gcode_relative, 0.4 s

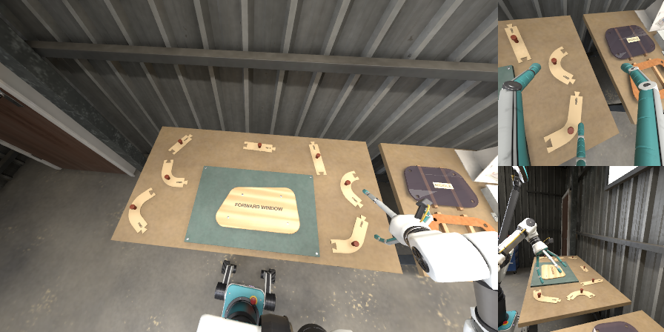R 524 -451 1027, 54 -29 -79, -63 -76 -15, 175, tips 0 -96 200, 83 48 200, -83 48 200. Base. Camera 302 2 1631, 47 9 -88, 17 -99 -1

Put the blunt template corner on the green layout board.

G91 G1 X-3.7 Y-16.8 Z-6.6 A1.0 B0.2 C-4.4 S174.9
